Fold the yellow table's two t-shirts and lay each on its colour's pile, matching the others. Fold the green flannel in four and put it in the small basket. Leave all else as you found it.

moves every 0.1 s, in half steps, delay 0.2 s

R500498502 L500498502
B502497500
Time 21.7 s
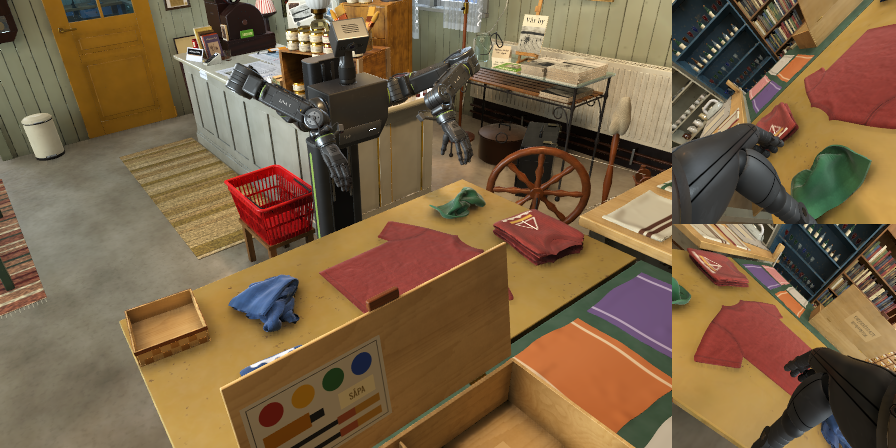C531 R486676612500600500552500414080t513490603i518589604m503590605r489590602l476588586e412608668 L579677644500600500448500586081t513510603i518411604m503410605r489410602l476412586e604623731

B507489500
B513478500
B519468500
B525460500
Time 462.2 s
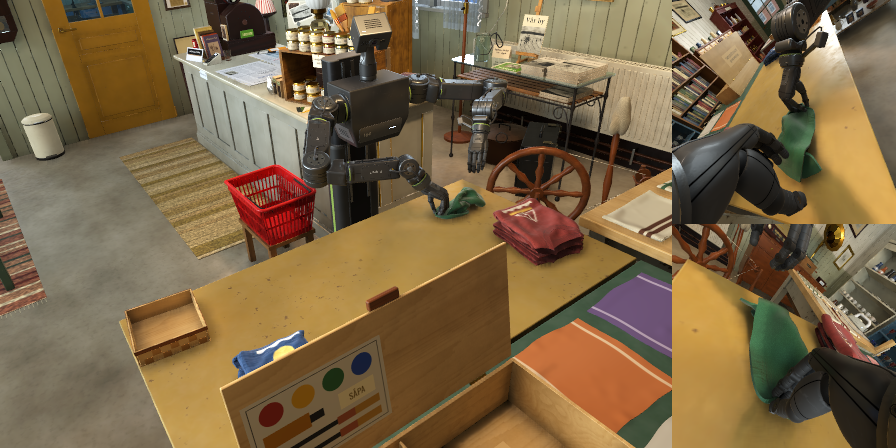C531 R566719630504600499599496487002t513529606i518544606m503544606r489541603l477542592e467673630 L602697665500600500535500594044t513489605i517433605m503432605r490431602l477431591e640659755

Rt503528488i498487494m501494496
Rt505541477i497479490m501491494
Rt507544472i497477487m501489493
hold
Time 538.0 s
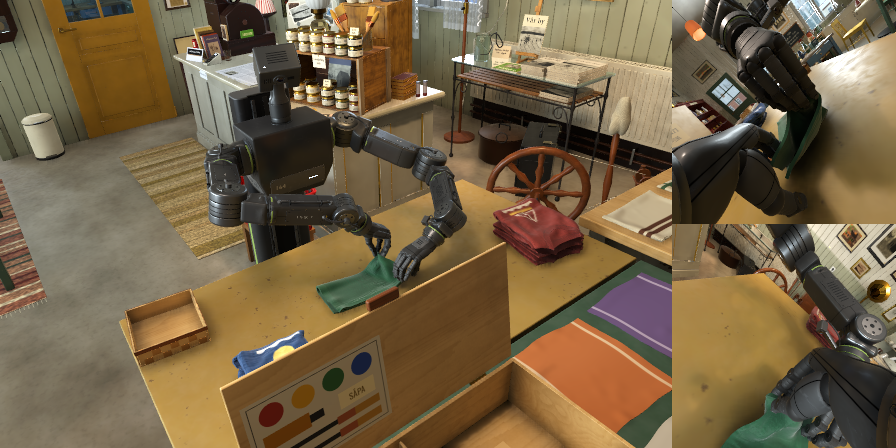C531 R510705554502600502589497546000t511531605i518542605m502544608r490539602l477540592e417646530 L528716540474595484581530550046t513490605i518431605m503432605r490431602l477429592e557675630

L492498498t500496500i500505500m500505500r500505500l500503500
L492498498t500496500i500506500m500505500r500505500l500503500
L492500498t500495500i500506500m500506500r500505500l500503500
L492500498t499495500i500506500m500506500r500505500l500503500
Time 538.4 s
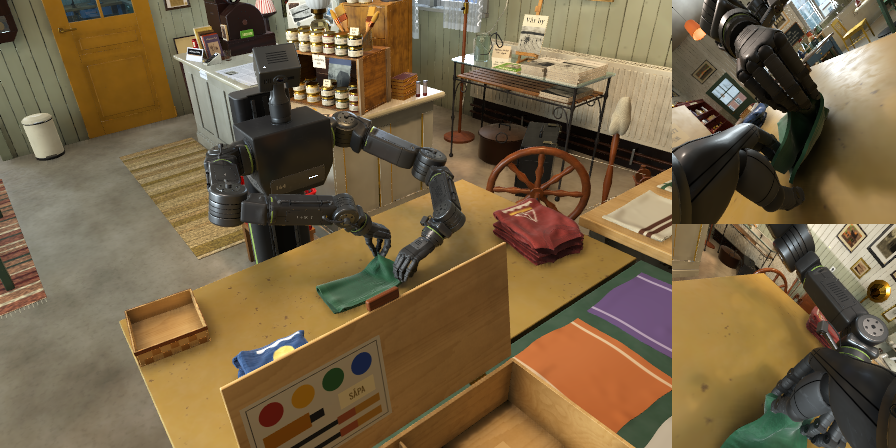C531 R510705554502600502589497546000t511531605i518542605m502544608r490539602l477540592e417646530 L527716539475595484581530550032t513483605i518439606m503439605r490439602l477434592e557676629

L492498498t499495500i500506500m500506500r500505500l500503500
L492498498t500495500i500506500m500506500r500505500l500504500
L492498498t500495500i500506500m500506500r500505500
L492498498t500495500i500506500m500506500r500505500l500504500
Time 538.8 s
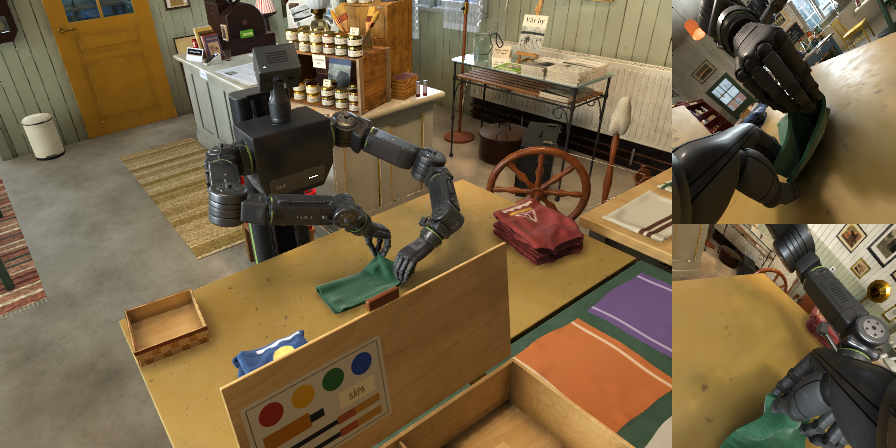C531 R510705554502600502589497546000t511531605i518542605m502544608r490539602l477540592e417646530 L526716539474595484581530550019t512478605i518446606m503447606r490445602l477438592e556676629

L492498498t500494500i500506500m500506500r500505500l500505500
L494498498t500494500i500507500m500506500r500505500l500505500
L494498498t500494499i500507499m500506499r500506500l500506500
L494498498t500493499i500508498m500507499r500506500l500506500
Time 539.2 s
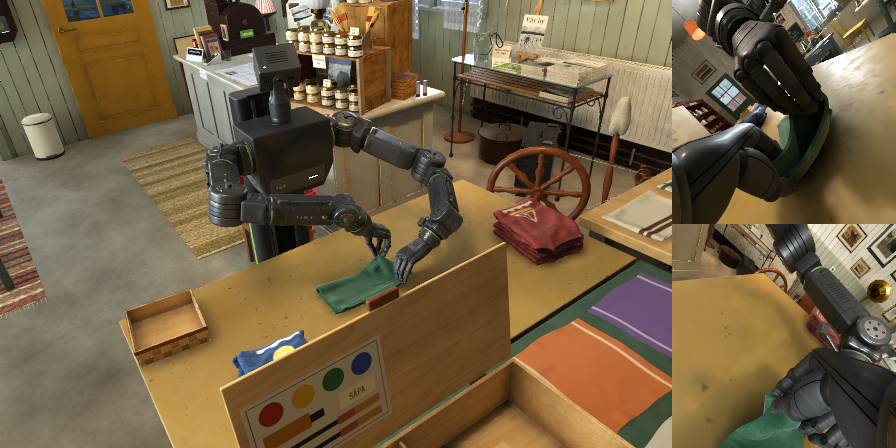C531 R510705554502600502589497546000t511531605i518542605m502544608r490539602l477540592e417646530 L525716538474595484581530550006t513472605i518453606m503454606r490451602l477444592e556676628

L492498498t500494499i500506498m500505499r500506500l500507500
L492500498t502480493i498511496m501506497r500506500l500510500
Lt504464482i497519490m502511493l501510499
Lt507455472i497525486m502515491
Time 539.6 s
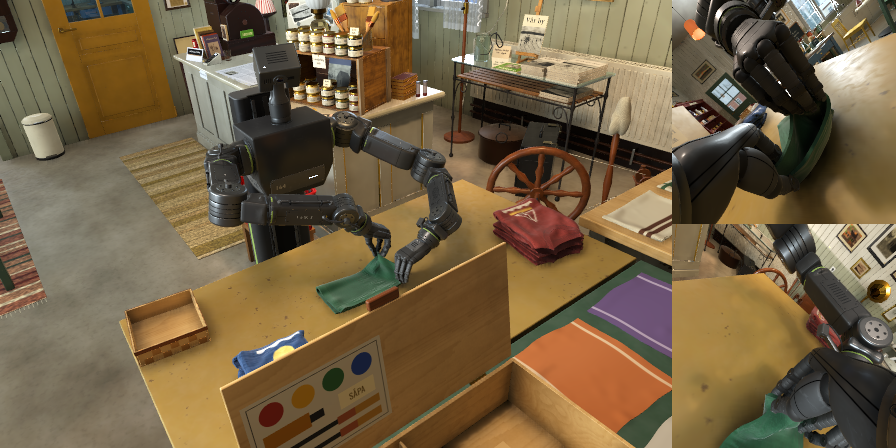C531 R510705554502600502589497546000t511531605i518542605m502544608r490539602l477540592e417646530 L524716537474595484581530550003t512472606i518457606m502457607r489458603l476450592e556676627

hold
L498498502l500501500
hold
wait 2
L496492500502500494500
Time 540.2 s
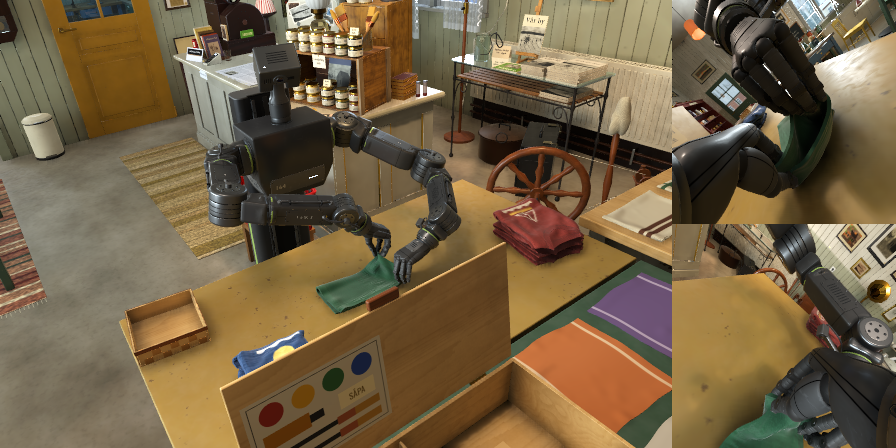C531 R510705554502600502589497546000t511531605i518542605m502544608r490539602l477540592e417646530 L524716537474595484581530550000t512469605i518457606m503456607r490462603l477460592e555676627

L492486498504500490500
L490480496506500488500
L488478494508500486500
L488476494511500484500
L486474492511500482500
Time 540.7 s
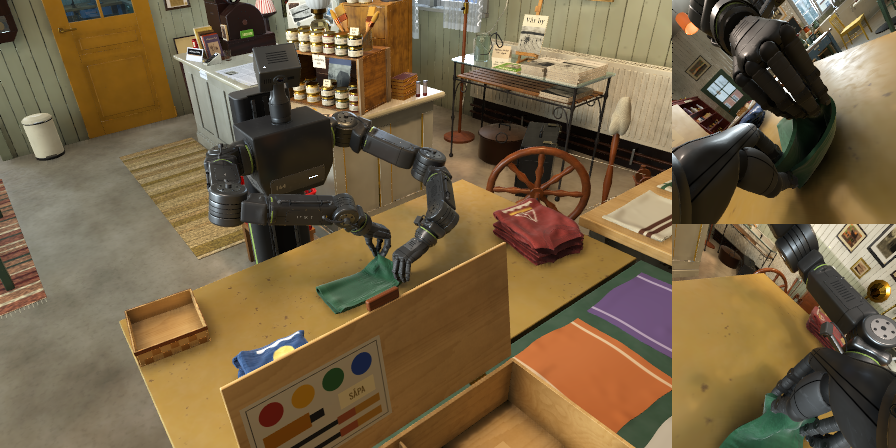C531 R510705554502600502589497546000t511531605i518542605m502544608r490539602l477540592e417646530 L523714537479597486583525551000t512469605i518457606m503456607r490462603l477460592e556674626

L486474492511500482500e495460472
L486472492511500482500
L488474494511500482500
L490476496511498482500
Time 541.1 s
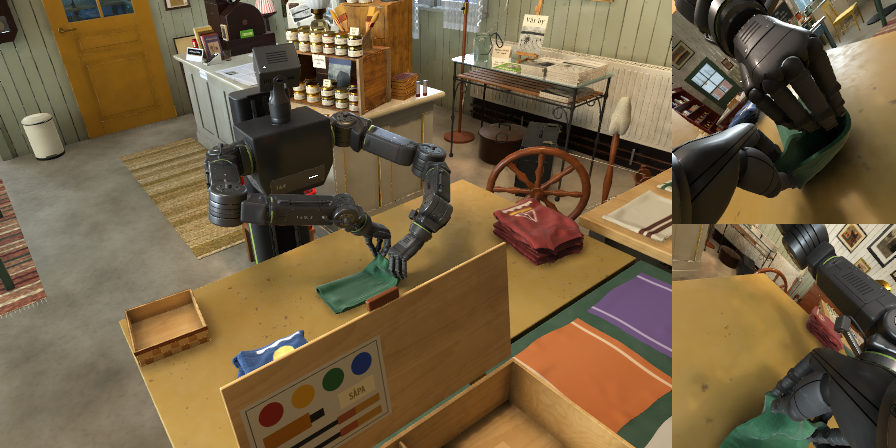C531 R510705554502600502589497546000t511531605i518542605m502544608r490538602l477540592e417646530 L521710535489599493585513552000t513469605i518457606m503456607r490462603l477460592e555668622

L490478496509500484500
L490480496506500488500
L492488498504500492500
L496494500
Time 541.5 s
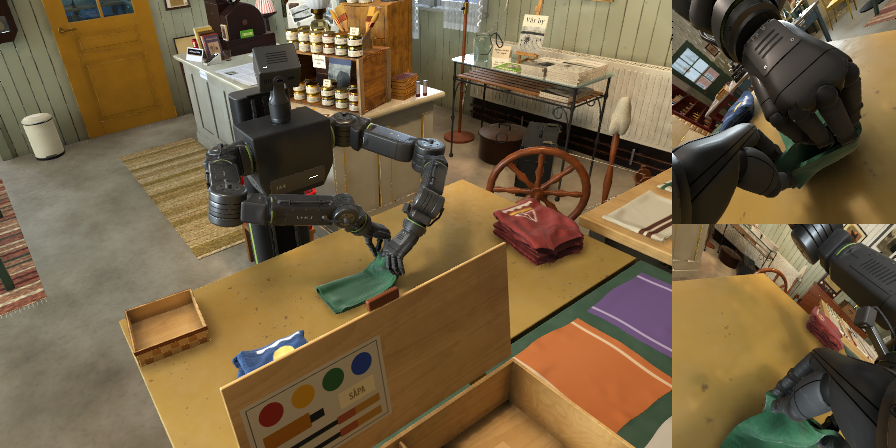C531 R510705554502600502589497546000t511531605i518542605m502544608r490538602l477540592e417646530 L520707534498600498585502553000t513469605i518457606m503456607r490462603l477460592e554662618

hold
hold
hold
R490492498500500498500 L492490498502500498500
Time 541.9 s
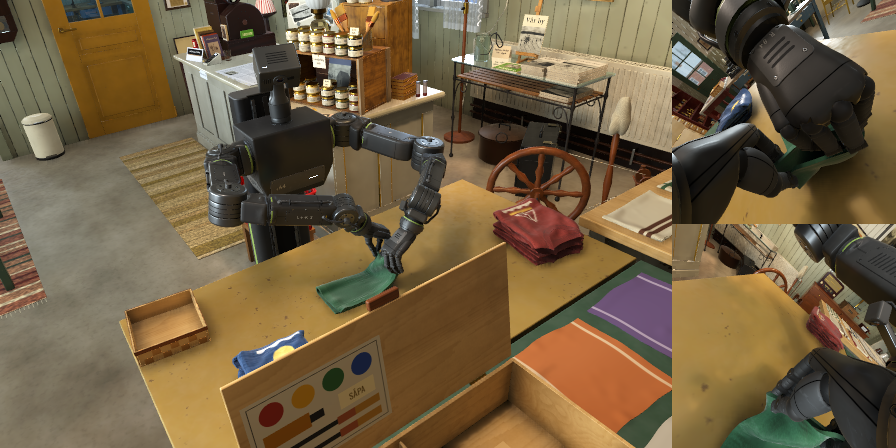C531 R510705554502600502589497546000t511531605i518542605m502544608r490538602l477540592e417646530 L520705534503600501585497553000t513469605i518457606m503456607r490462603l477460592e553660616

R484484495500500496500 L484484495502500496500
R478478493502500494500 L478478491502500496500
R476478491 L476478491502500496500
R476480491504500496500 L476480491504500494500
R476482489504500496500 L476482489504500494500
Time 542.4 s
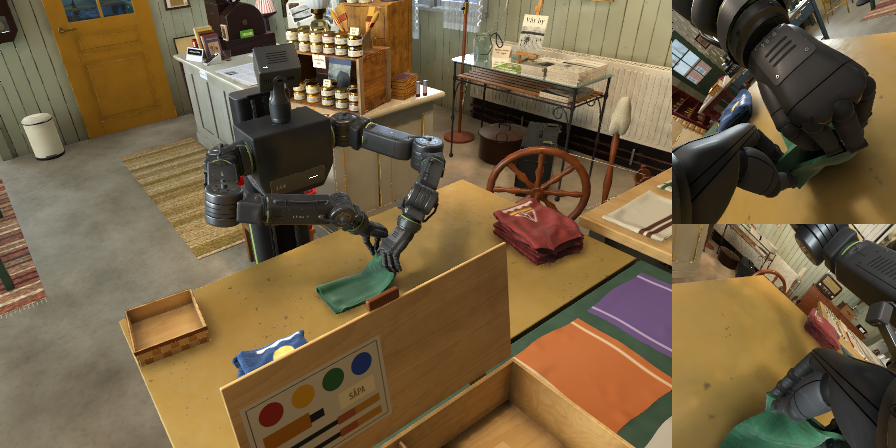C531 R508703553504600502589495545000t511531605i518542606m502544608r490538602l477540592e414646530 L518703533504600502585495553000t513469605i518457606m503456607r490462603l477460592e552659615

R472484489504500494500e464504495 L472484489504500494500
R470486487504500492500e462500497 L468486487504500494500
R466490487504500492500e456506497 L464488487504500492500
R462492485506500490500 L462490485504500490500
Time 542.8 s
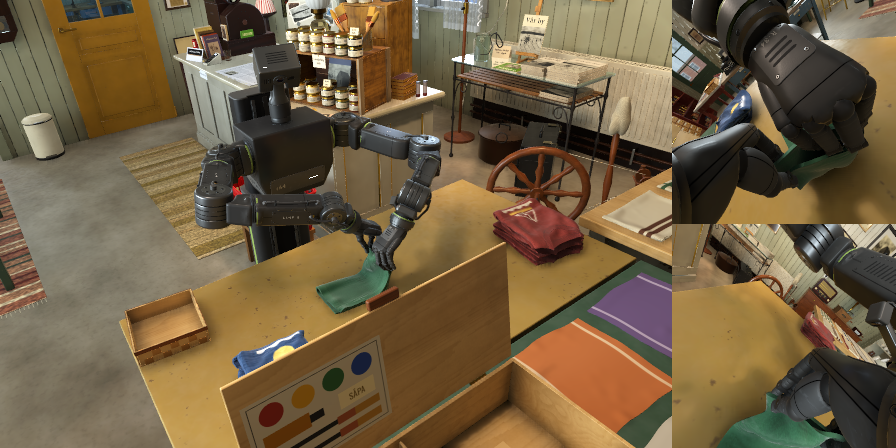C531 R504699551507600504589491545000t511531605i518542606m502544608r490538602l477540592e408646529 L514700531507600505585491552000t513469605i518457606m503456607r490462603l477460592e550656611

R461492483506500490500 L461492483506500488500e465478463
R459496481506500488500t508542473 L459494483506500488500
R459500483508500488500 L459498483506500488500
R461506483508500488500 L461504483506500488500
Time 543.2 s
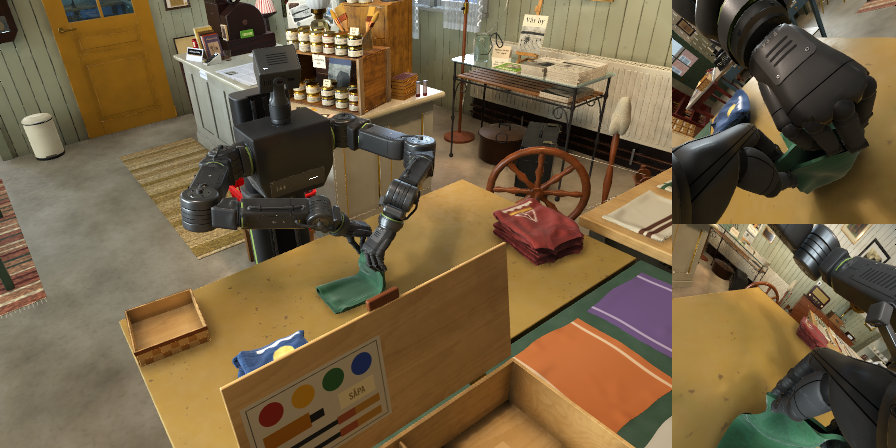C531 R498698548513599508588485545000t511531605i518542606m502544608r490538602l477540592e399648528 L508698528513599508584485552000t513469605i518457606m503456607r490462603l477460592e545654605

R462514485508500488500 L463512483506500486500e453486460
R462522485506500488500 L462522485506500486500e451480460
R464528485508500488500 L464528485506500486500
R466530485508500488500i496474485 L466528485506500488500
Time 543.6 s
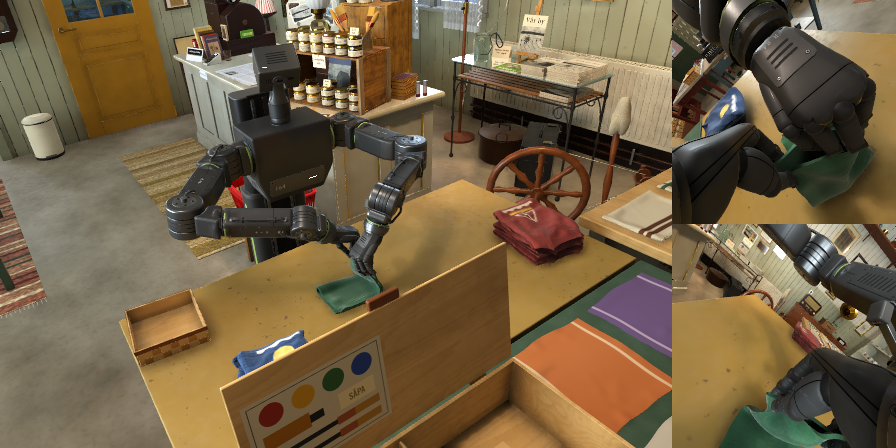C531 R491699544521597512587476544000t511531605i518543606m502544608r490538602l477540592e389653529 L501699525520597512583476551000t513469605i518457606m503456607r490462603l477460592e538651599

R468530487506500488500 L468528487506500488500
R470528487506500488500 L470526489506500488500
R472524489506500490500 L472524489506500490500
R474524489506500490500 L472522491504500490500
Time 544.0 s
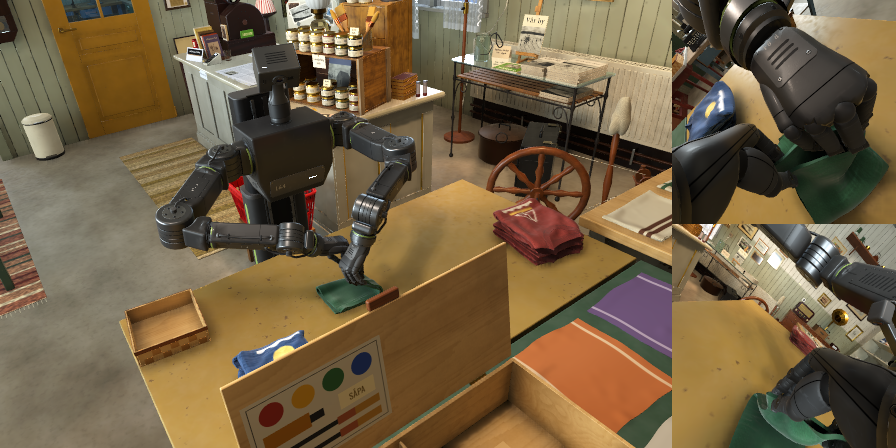C531 R485704542528595517584467542000t511531605i518543606m502544608r490538602l477540592e381660531 L495704522528595517581468550000t513469605i518457606m503456607r490462603l477460592e529650593

R476522491504500492500 L474522491504500492500
R476522491504500492500 L476522491504500492500
R478520491504500492500 L480520493504500492500
R480520493504500492500 L480520493504500492500
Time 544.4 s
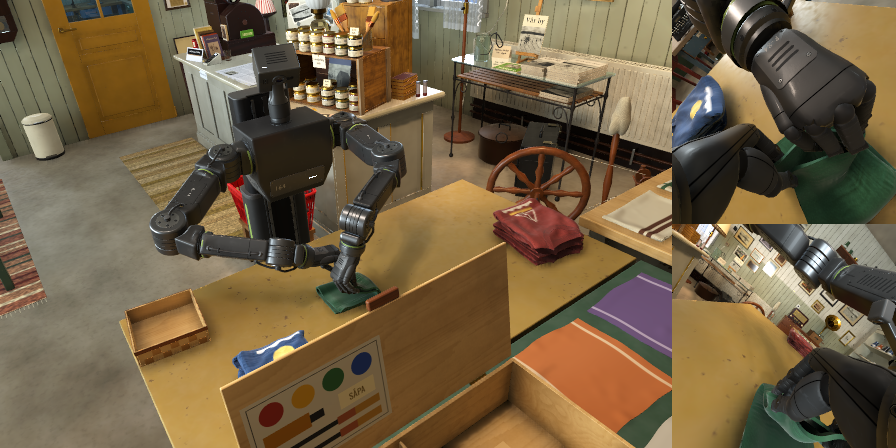C531 R481708540533592520582461541000t511532605i518543606m502544608r490538602l477540592e376666533 L490708520533592520579461548000t513469605i518457606m503456607r490462603l477460592e521652589

R482520493504500494500 L482518493502500492500
R484518495502500494500 L482518493502500494500
R490512498502500496500
hold
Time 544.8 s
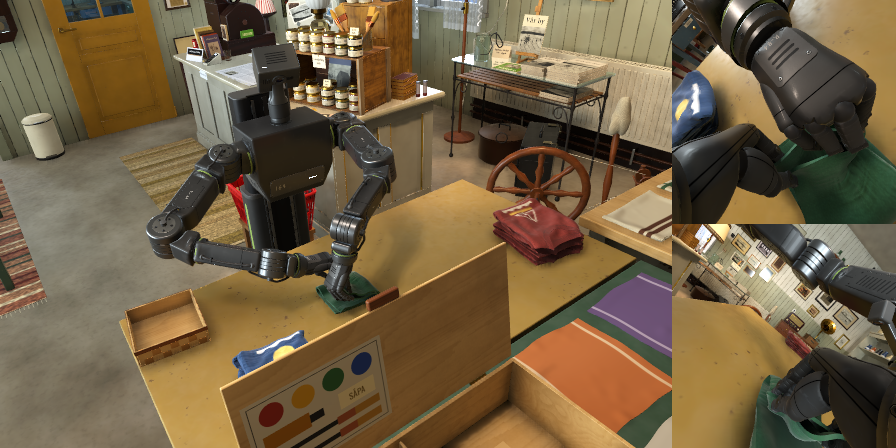C531 R476712538538590523580456540000t511532605i518543606m502545608r490538602l477540592e372670535 L486712518538590523576456547000t513469605i518457606m503456607r490462603l477460592e514654586

L500500504500500498500
hold
R500498502
hold
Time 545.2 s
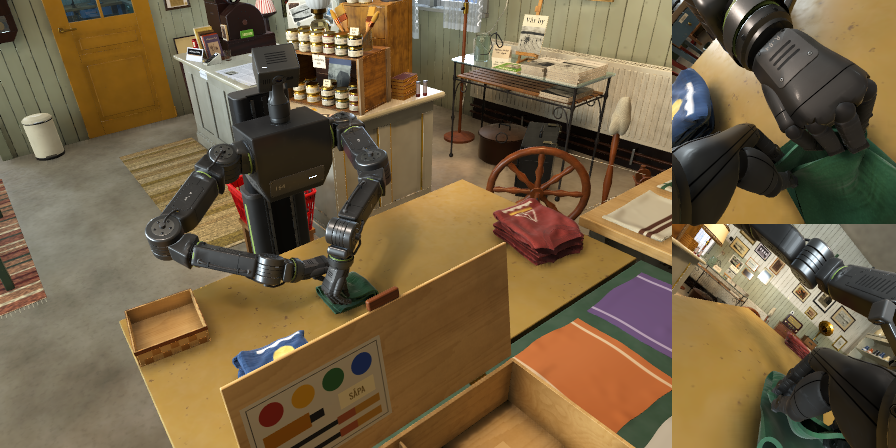C531 R475714537540589524579454539000t511532605i518543606m502545608r490538602l477540592e371671536 L485714517539589523576454547000t513469605i518457606m503456607r490462603l477460592e511655585

hold
L502498504
R502498504 L504498506
hold
hold
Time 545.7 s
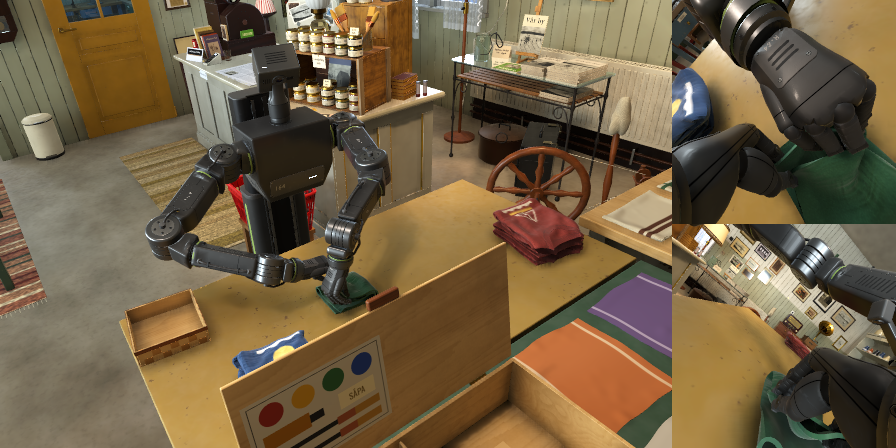C531 R475714537540589524579454539000t511532605i518543606m502545608r490538602l477540592e371671536 L485714517540589523575454547000t513469605i518457606m503456607r490462603l477460592e510655585

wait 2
R498500500 L498498502
R496500496 L496500500
R494500494 L494500498
R492500492 L494500496
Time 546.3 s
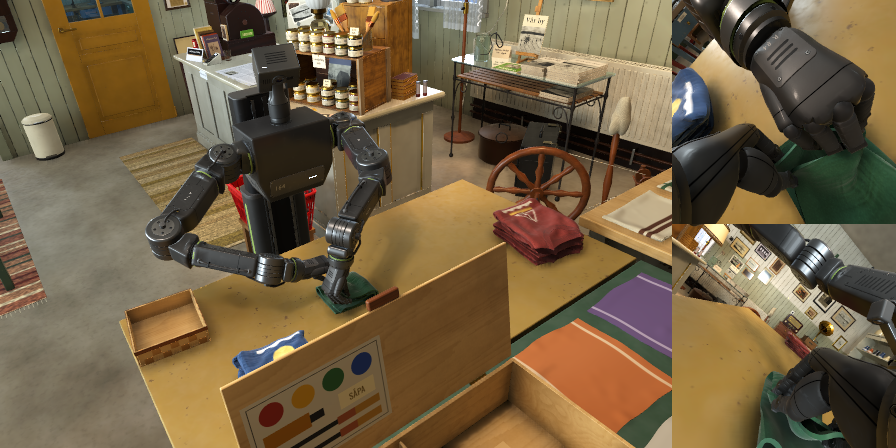C531 R475714537540589524579454539000t511532605i518543606m502545608r490538602l477540592e371671536 L485714517540589523575454547000t513469605i518457606m503456607r490462603l477460592e511655585

R490500490 L492500496
R490500490 L492500496
R492500492 L494500496
R494500494 L494498496
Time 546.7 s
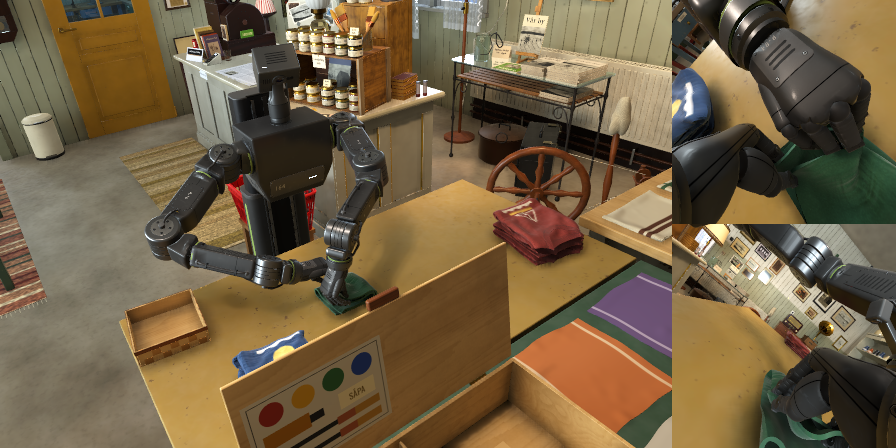C531 R474714535540589524579454540000t511532605i518543606m502545608r490538602l477540592e371671537 L484714516540589524575454547000t513469605i518457606m503456607r490462603l477460592e508655584

hold
R498498500 L500498502
hold
hold
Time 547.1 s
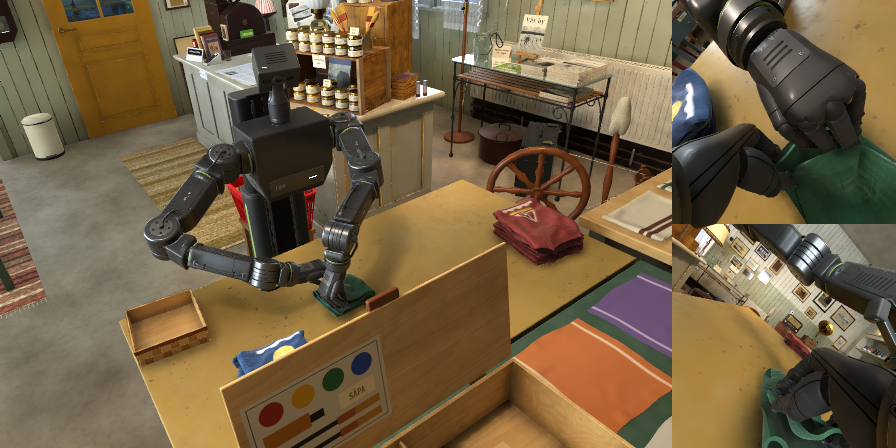C531 R472714533540589524579454539000t511532605i518543606m502545608r490538602l477540592e370671537 L483714515540589524575454547000t513469605i518457606m503456607r490462603l477460592e505656584

hold
R500498502498500504500t507538477i497477488m502485491r500502500l499502500e504490496 L500498504496500506500t506462477i497522489m501513493r500498500l500498500
R500498502496500508500t504520490i499492495m501497495r499508501l497508501e504484494 L500498504494500512500t502480490i499506497m500502496r499490501l498493501
R498498502494500510500t502497499i500510500m500511499r499516501l498516501 L500496504489500518500t500502498i500490499m500490498r499483500l498484501
R498498502492500512500t501488500i499515500m500513498r500516500l500516500 L500496504487500522500t500511499i500485500m500489498r500483500l500481500
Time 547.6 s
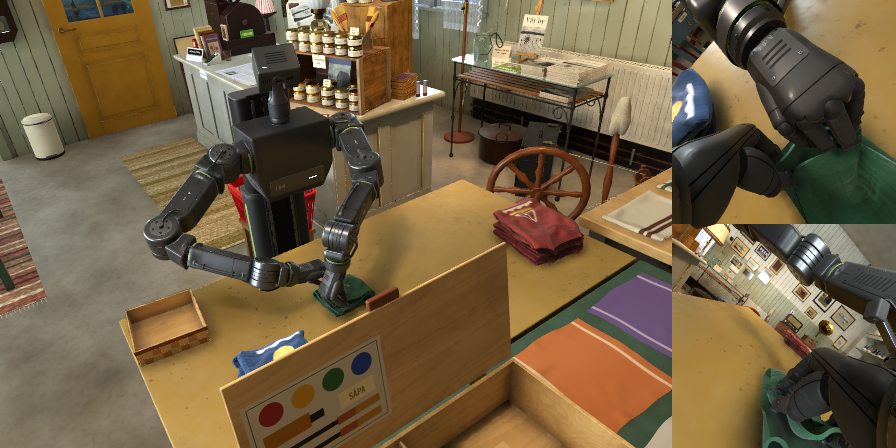C531 R472714533539589523580454540000t511532605i518543606m503545608r490539602l477540592e370671537 L483714515539589523576455547000t513469605i518457606m503456607r490461603l477460592e506656584

R498496500490500514500t501485500i499515499m500513498r501511500 L500496502487500522500t500514500i500484499m500487499l502488499
R498496500489500516500t500489501i499509500m500506499r501507499l501506499 L500496502487500522500t500511501i500490500m500492501r501494499l501494499
R498496502492500514500t500496500i500503500l501504499 L500498502487500520500t500504501i500497500m500497501l501498500
R498498502494500512500i500499500r500502500l501503500 L500498504489500518500i500501500
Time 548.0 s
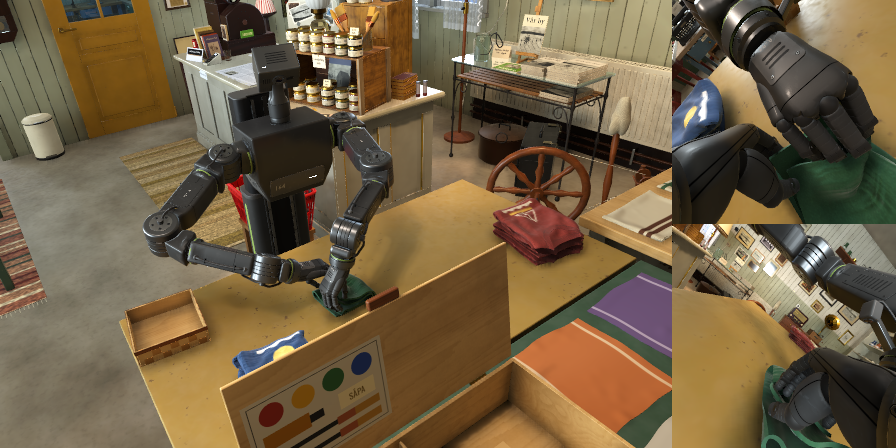C531 R471714533534592520582461541016t513526604i518554606m503556606r489554603l476556592e370667536 L482714514530594518580465549016t513474604i518446605m503446605r489444603l475443592e514657586

Rt500501500 L500498504494500512500t500499500
hold
hold
hold
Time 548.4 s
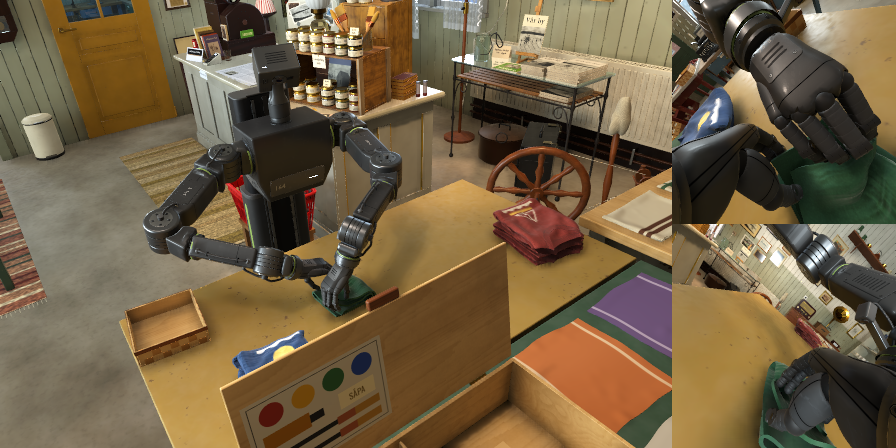C531 R471714533526595515585470543027t513519604i517559605m503559605r490559602l477561592e371665535 L482714514518598511583479551028t513481605i518441605m503441605r490441602l477439592e520659589

R494498498496500506500 L494498498496500504500
R488498496492500512500 L486498494494500508500
R484498493489500516500 L480498491494500510500
R482498491489500518500 L480498491494498510500
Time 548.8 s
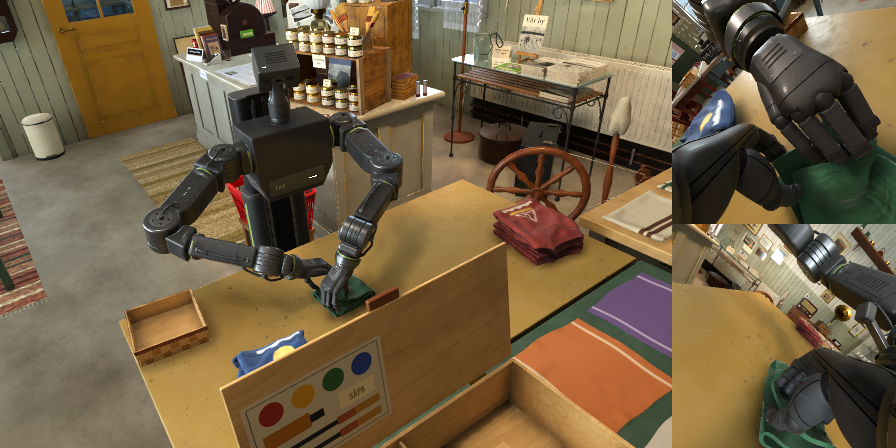C531 R470714532524596514586472543026t513520604i517559605m503559605r490559602l477561592e372664535 L481714513516598509584481551027t513480604i518441605m503441605r490440602l477439592e520659589

R482498491489500518500 L482498491494500510500
R484496493489500518500 L484498493494500512500
R488496496489500518500e512474492 L486498496494500512500
R488494496489500518500e508476494 L488496498494500510500
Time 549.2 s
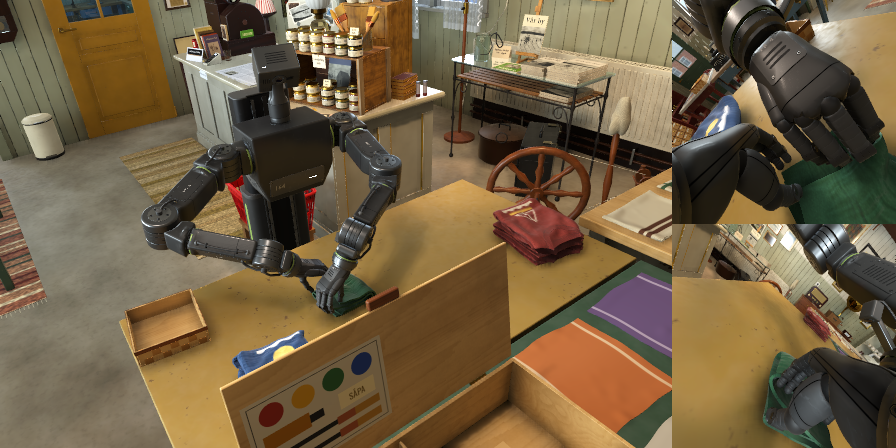C531 R467714530515598509588483544026t513520604i517559605m503559605r490559602l477561592e371661534 L478714511511599506584487552027t513480604i518441605m503441605r490440602l477439592e519661588

R490484496e506482496 L492486500
R490472496e498488500 L494472500
R490458496e492482502 L494456500498500502500
R490448498 L494448500
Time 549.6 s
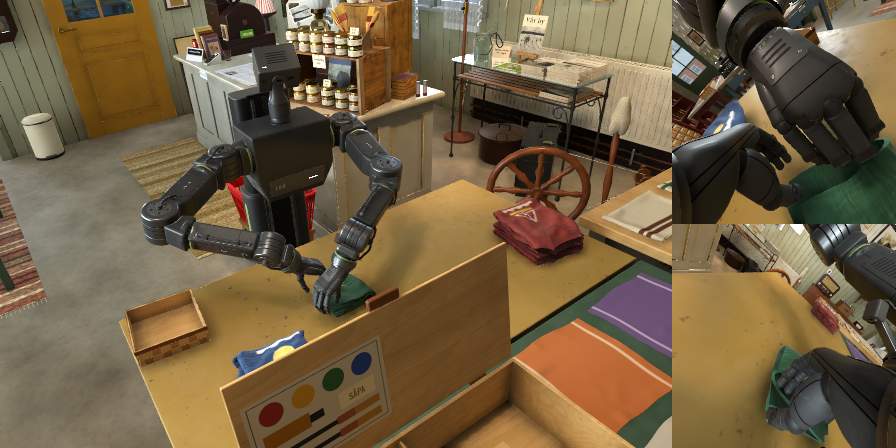C531 R464713529505600503589494545026t513520604i517559605m503559605r490559602l477561592e372657533 L475713510505600503585494552027t513480604i518441605m503441605r490440602l477439592e519662589

R490450498500502502500 L500448502498496502500
R490458498500506502500 L506456506500494500500
R488464498498510502500 L516462513500490502500
R486468498498514502500 L523466519498488502500e538476515
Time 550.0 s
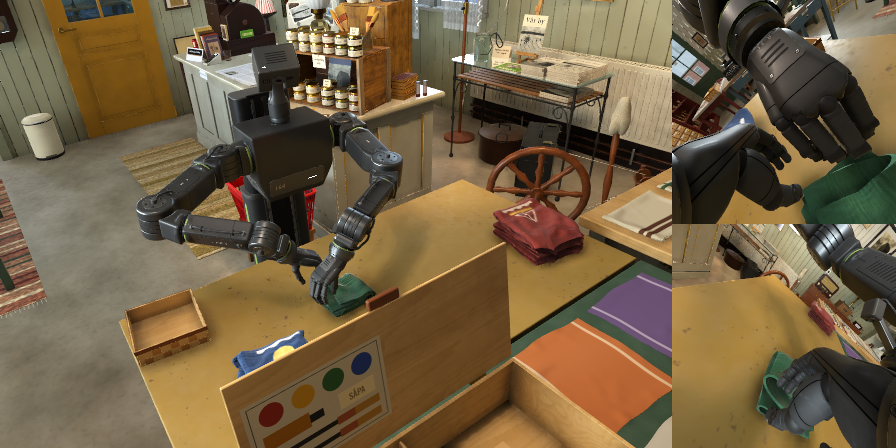C531 R462704528504600502589495544026t513520604i517559605m503559605r490559602l477561592e370654534 L474704510504600502584496553027t513480604i518441605m503441605r490440602l477439592e520659588

R484470499498516502500 L533466527498486502500
R482470499500518502500 L543466533498486502500
R482472501500516502500 L551468538498486502500
R482474499500516504500 L555472542500486502500
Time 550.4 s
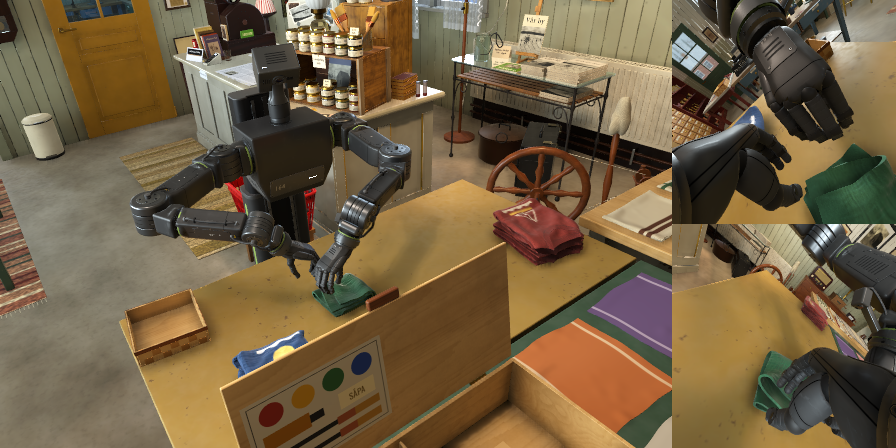C531 R459699527503600501593496536026t513520604i517559605m503559605r490559602l477561592e367651535 L479698513503600501580497560027t513480604i518441605m503441605r490440602l477439592e526654591

R482478501498516504500 L557476544500486504500
R484482501498518504500 L557480544498486504500
R488486504498518502500 L551484542498486502500
R492490502500518502500 L545488538500484502500e543486543
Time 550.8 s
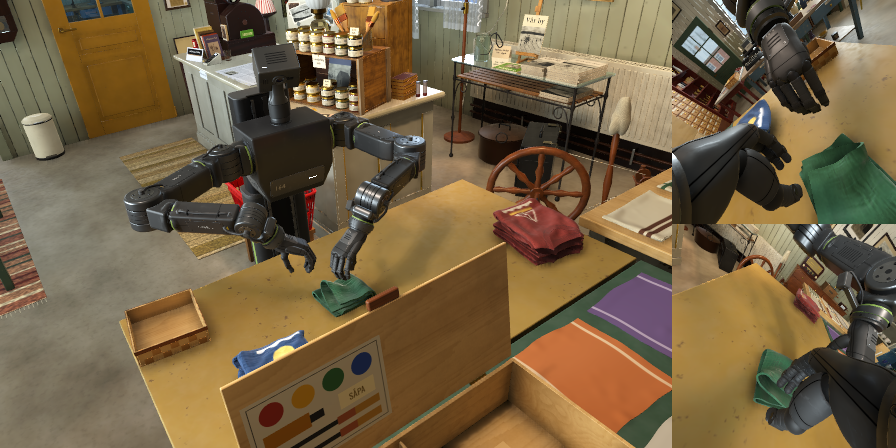C531 R456695526502600500596498526026t513520604i517559605m503559605r490559602l477561592e363650537 L489694519501600501575499567027t513480604i518441605m503441605r490440602l477439592e538651599

R496494502500520502500 L537492533500480502500
R498496502500522502500 L529496531500474502500
R502498504500524500500 L523498531500472500500
R502498504500526500500 L519500535500470500500
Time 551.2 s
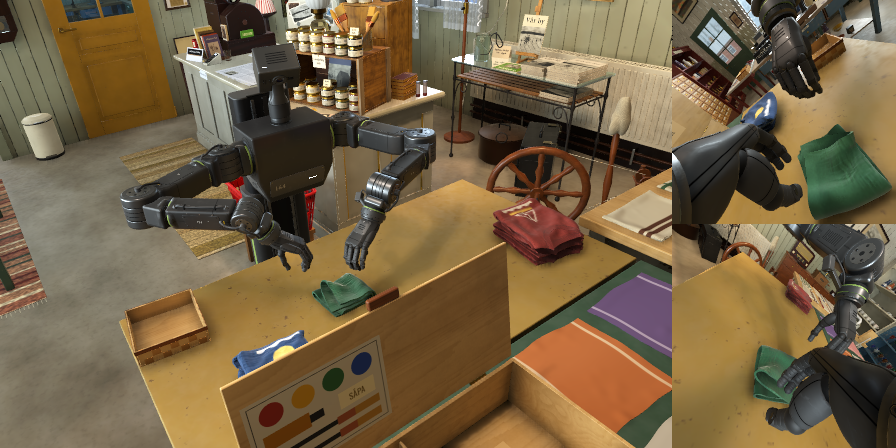C531 R455693526500600500599500515026t513520604i517559605m503559605r490559602l477561592e360649539 L496692526500600500567500574027t513480604i518441605m503441605r490440602l477439592e547649607

R504498504500526500500 L517500537500470500500
R504500504500526500500 L513500536500470500500
R506500506500524500500e500490500 L511500536500472500500
R506500506500524500500 L507500536500474500500
